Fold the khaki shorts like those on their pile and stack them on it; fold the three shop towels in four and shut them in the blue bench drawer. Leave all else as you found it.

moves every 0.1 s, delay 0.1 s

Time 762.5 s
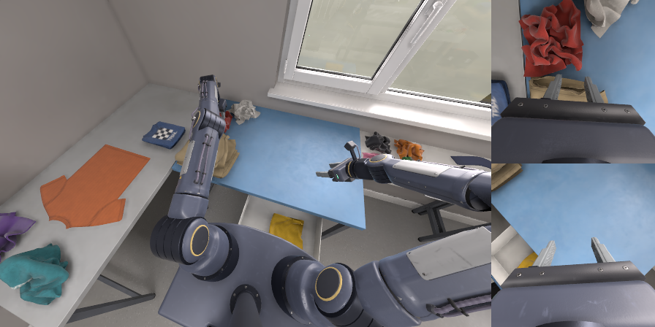C557 R586657341470582549585500552070e602551258 L464669437506598519595500469044e471601348

L509529497500500500500
L507527498
L504524498
L501521499500500500497
L500518500
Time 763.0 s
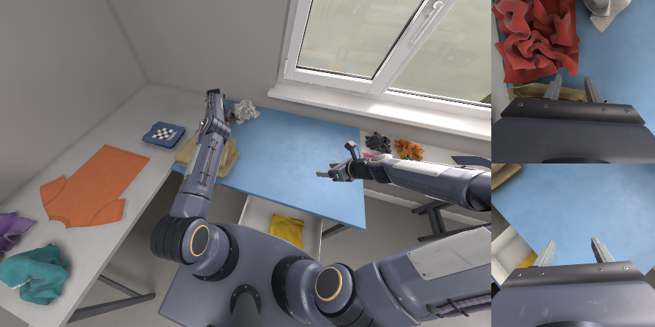C557 R586656340470582549585500552070e602551258 L468685436506598518595500469044e474610349

L500517500
L501514499
L500511499
L500506499
hold
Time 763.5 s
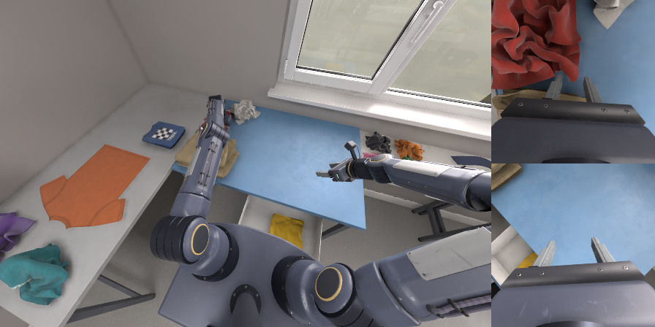C557 R586656340470582549585500552070e602551258 L468692437506598518595500469041e472615350

L500499499
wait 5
L499499498
hold
hold
hold
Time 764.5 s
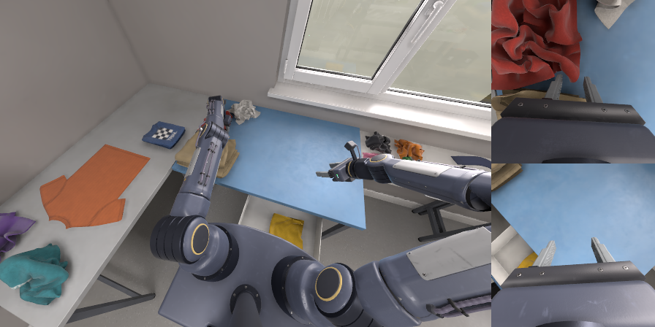C557 R586656340470582549585500552070e602551258 L468693437506598518595500469041e472616350

L499506498500500500497
L499512498500500500495
L499513498
L500509498
L500504499
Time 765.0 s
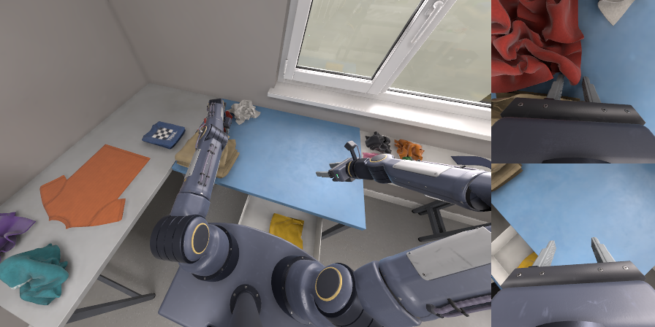C557 R586656340470582549585500552070e602551258 L468698436506598518595500469036e471620350

hold
hold
L500499498500500500491
hold
hold
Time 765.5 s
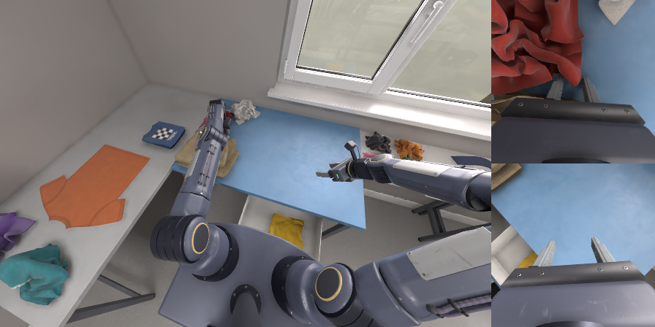C557 R586656340470582549585500552070e602551258 L468698437506598518595500469034e470621350

hold
L500499498500500500491
hold
L499498498500500500491
hold
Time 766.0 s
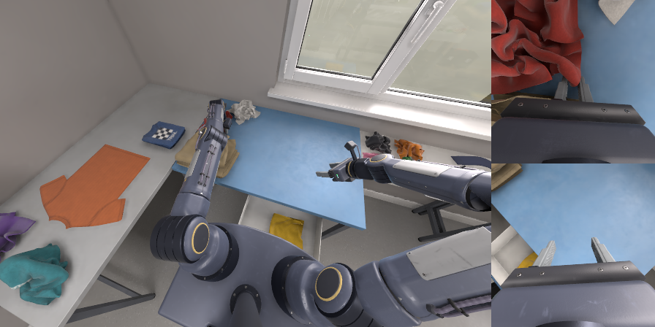C557 R586656340470582549585500552070e602551258 L468698436506598518595500469008e470621350

hold
L500499498501500500495
hold
L501499499500500500500
hold
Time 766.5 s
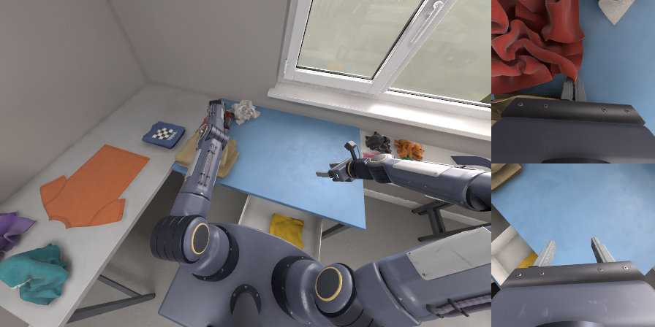C557 R586656341470582549585500552070e602551258 L468698437506598518595500469002e471619350

hold
hold
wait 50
L498486498502500500500
L497472499504500499500
L499464499505500498500
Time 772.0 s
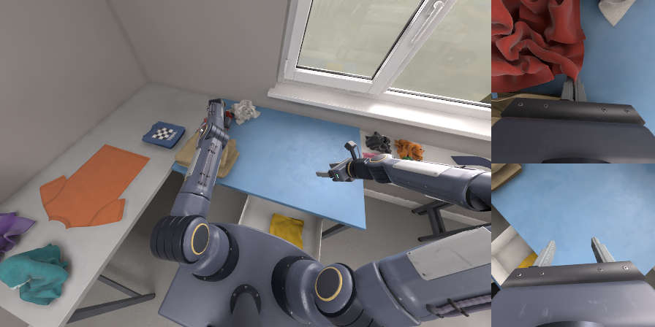C557 R586656340470582549585500552070e602551257 L468692437507598521595500469002e474613349

L498467498504500499500e511471495
L499466499504500499500e511473493
L499464499505500498500
L499464499506500498500
L500464499506500498500
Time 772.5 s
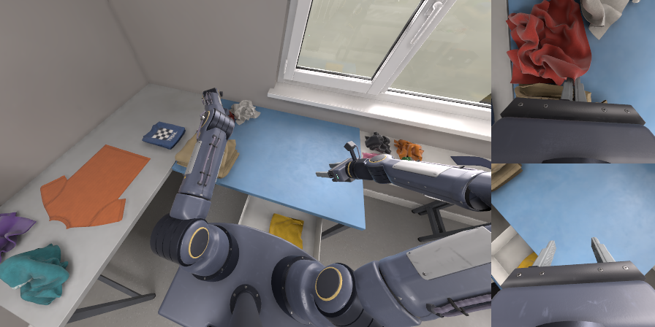C557 R586657341470582549585500552070e603551258 L467675437510595530595500469002e478596346

L500462499506500498500
L500461498507501498500
L501460498508502497500
L502459497508502497500e501473486
L502458497508503497500e500474485
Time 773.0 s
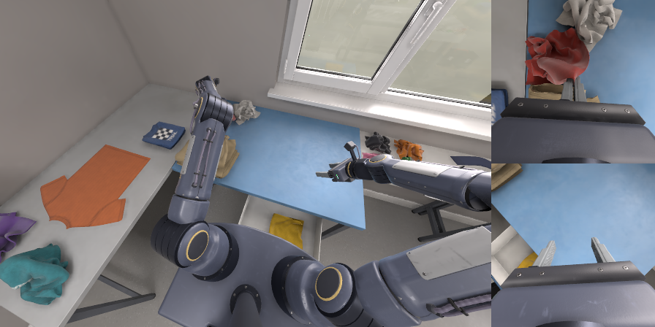C557 R586657341470582549585500552070e603551258 L468654436515590542594500467002e479579339

L503457497509504497500e497473484
L503458497509504496500e493473484
L504459496508505496500e492476484
L504462496507506497500e492480486
L505463495506506498500e493482487
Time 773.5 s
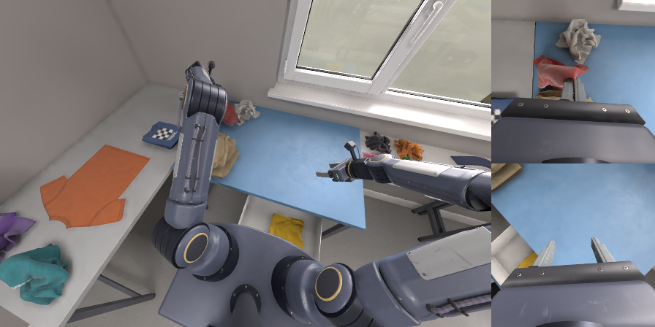C557 R586657341470582549585500552070e603551258 L470632435524581553591500458002e476565330

L509464493505507498500e494483487
L514465490505508497500e494484486
L522466485504511497500
L527468481503512498500
L532469478503513498500
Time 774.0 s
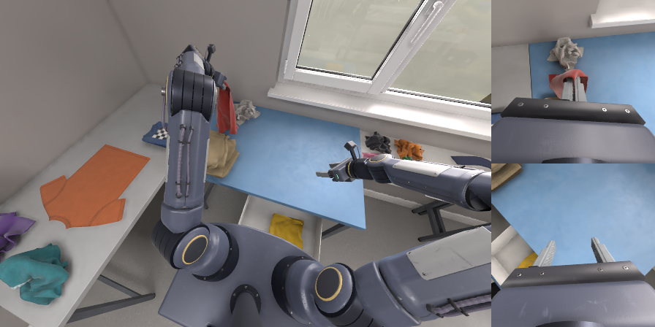C557 R586656341470582549585500552070e603551258 L479614429537575555583500444002e473555321

L537469475503515497500
L539471473503516497500e500486482
L538473473502515498500
L536476473501513499500
L532480473500512499500
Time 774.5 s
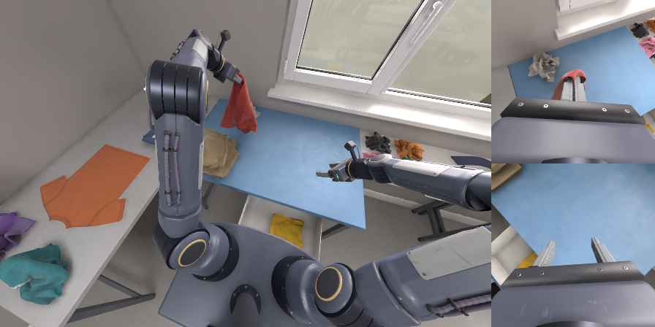C557 R586657341470582549585500552070e602551258 L497600417552571547567500425002e472548313

L529483473500511499500
L526484474500510500500
L525485472500510500500
L523485472500509500500e502493485
L523485470500509500500e502493484
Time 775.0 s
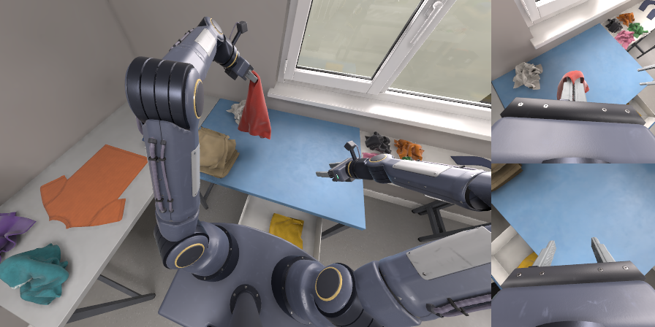C557 R586657341470582549585500552070e603551258 L514591401561571535550500413002e472542302

L522487469500509500500e499493484
L521487467500509499500
L520488467500508499500
L519489466500507500500
L518489464500507500500
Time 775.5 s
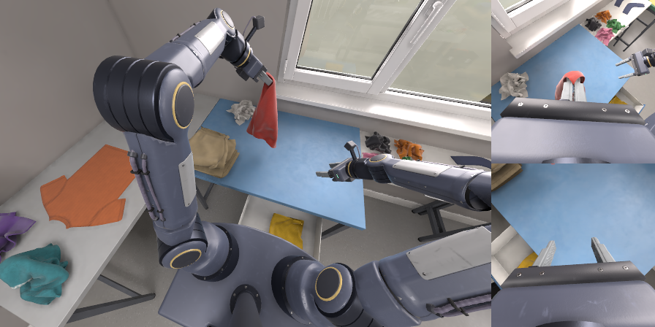C557 R586657341470582549585500552070e602551258 L525585385566571526536500407002e469538293

L517490464499507500500
L517492463499507500500
L516493462500507500500e491495481
L514494461500506500500
L514496460500505500500
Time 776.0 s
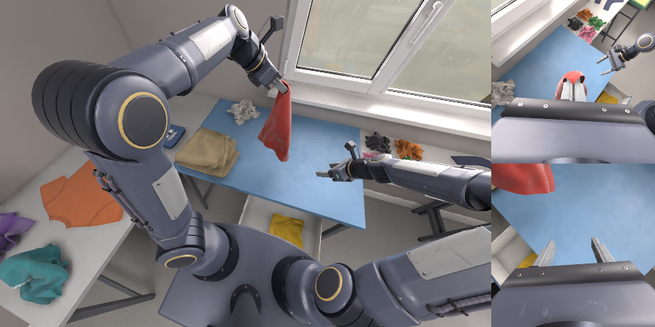C557 R586657341470582549585500552070e602551258 L534581365568571517525500403002e463535282

L511498463500504500500
L507499475500503500500
hold
hold
hold
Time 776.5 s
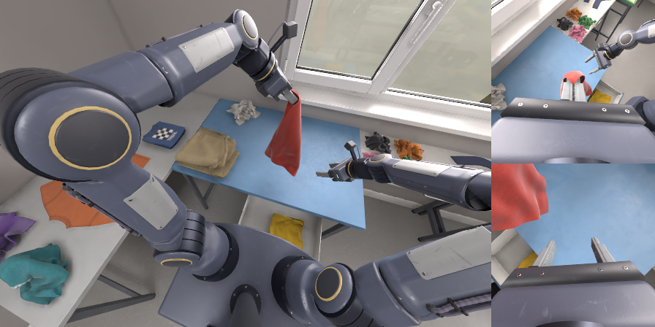C557 R586657341470582549585500552070e602551258 L538580355569571515521500402002e458534278

hold
hold
hold
hold
hold
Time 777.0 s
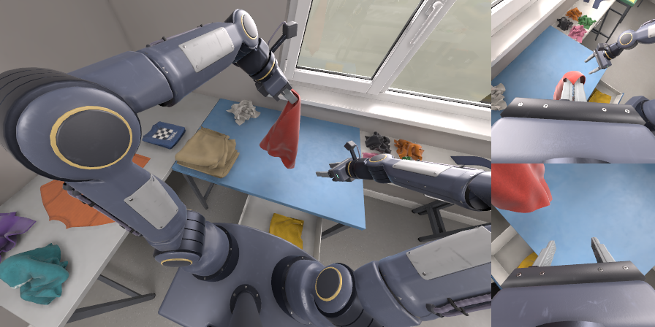C557 R586657341470582549585500552070e602551258 L538580355569571515521500402002e458534278

hold
hold
hold
hold
hold
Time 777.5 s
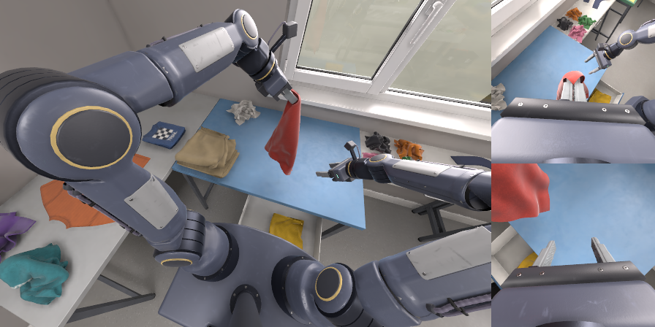C557 R586657341470582549585500552070e602551258 L538580355569571515521500402002e458534278

hold
hold
hold
hold
hold
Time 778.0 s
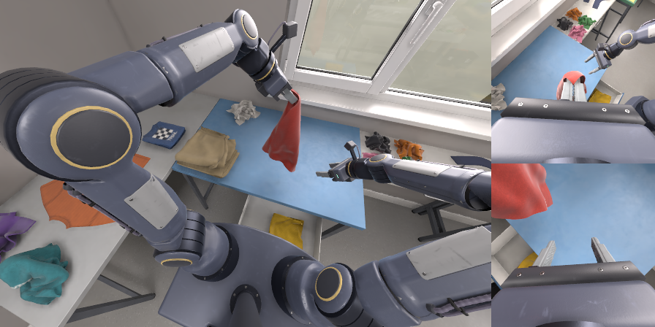C557 R586657341470582549585500552070e602551258 L538580355569571515521500402002e458534278

hold
hold
hold
hold
hold
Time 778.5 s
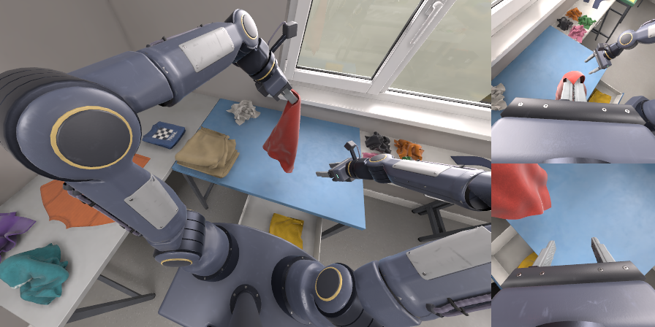C557 R586657341470582549585500552070e602551258 L538580355569571515521500402002e458534278

hold
hold
hold
hold
hold
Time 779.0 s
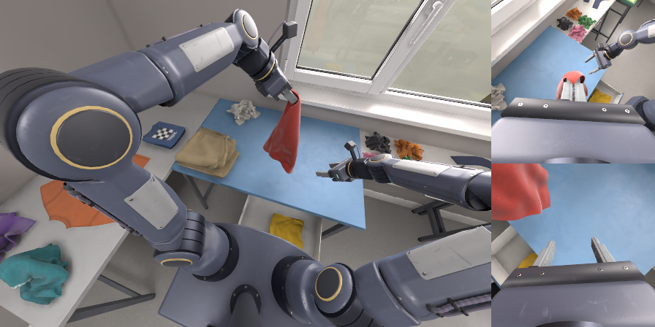C557 R586657341470582549585500552070e602551258 L538580355569571515521500402002e458534278

hold
hold
hold
hold
hold
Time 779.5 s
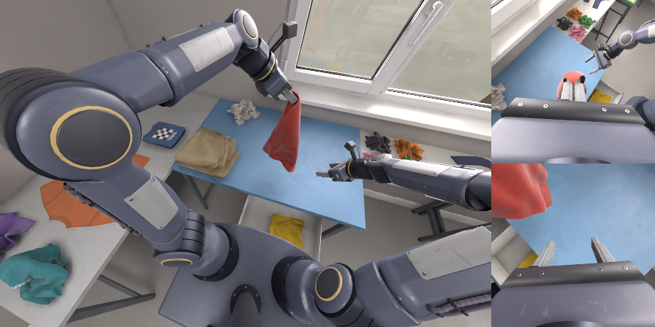C557 R586657341470582549585500552070e602551258 L538580355569571515521500402002e458534278

hold
hold
hold
hold
hold
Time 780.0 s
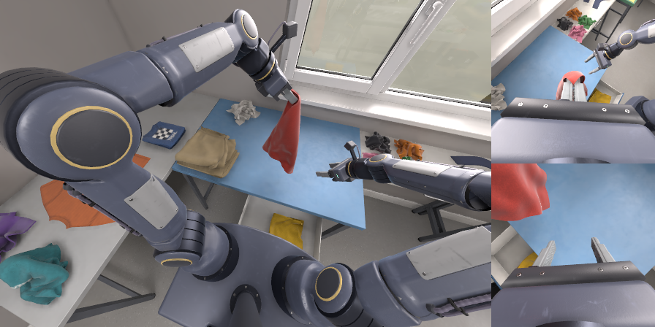C557 R586657341470582549585500552070e602551258 L538580355569571515521500402002e458534278

hold
hold
hold
hold
hold
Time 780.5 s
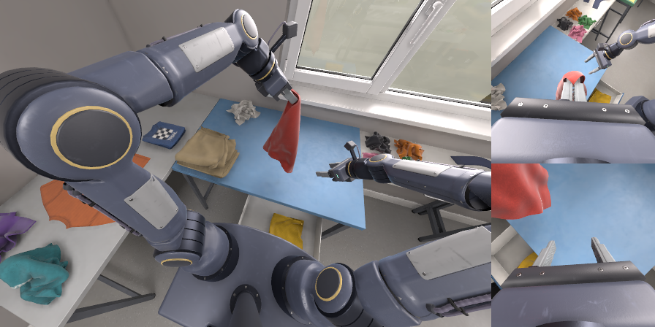C557 R586657341470582549585500552070e602551258 L538580355569571515521500402002e458534278

hold
hold
hold
hold
R500499496504498502500
